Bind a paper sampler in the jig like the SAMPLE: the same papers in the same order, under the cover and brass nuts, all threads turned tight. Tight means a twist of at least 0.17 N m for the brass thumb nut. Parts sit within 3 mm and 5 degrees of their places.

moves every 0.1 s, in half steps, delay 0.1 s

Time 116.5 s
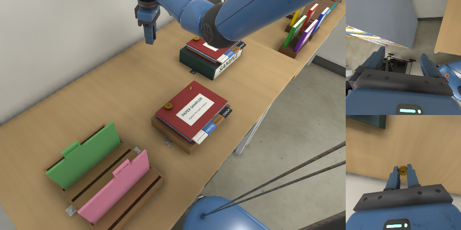C554 R482628423499600501481500402022e530574359 L454597202436576493554551567094e562588213

R554504421499410498500
R556504421498410499500
R556502421498410499500
R556500421500408500500
R556502421500408500500
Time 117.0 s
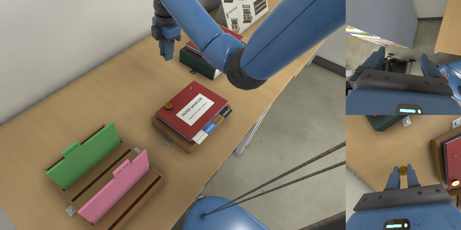C554 R496629401500600500562500422022e544586339 L454597202436576493554551567094e562588213

R554502421499410498500
R554502421499410498500
R551502426498410501500
R548502431498412501500
R537500449500428500500
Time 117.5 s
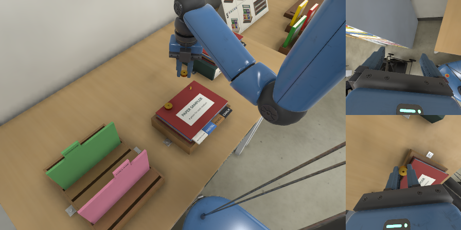C554 R511629379500600500600500498022e559591319 L454597201436576493554551567094e562588213

R522500468499448498500
R511500486499470498500
R501500498
hold
hold
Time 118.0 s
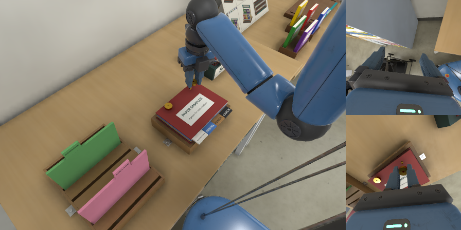C554 R517629371500600500592500539022e565591311 L454597201436576493554551567094e563588213

R499506502
R497512505
R496514507
R494514508
R495514506
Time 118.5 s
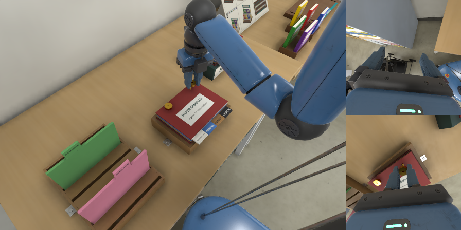C554 R516631372500600500592500539022e565591312 L454597201436576493554551567094e562588213

R499512502
R502512499
R502510499
R500510500
R500508500
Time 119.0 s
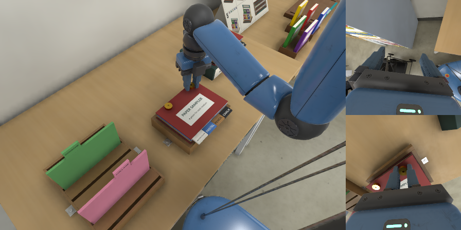C554 R516635373500600500592500539022e565591312 L454597201436576493554551567094e562588213

hold
R500502500
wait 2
R500502500498526501500
R500502500498556501500
R500502500500580500500
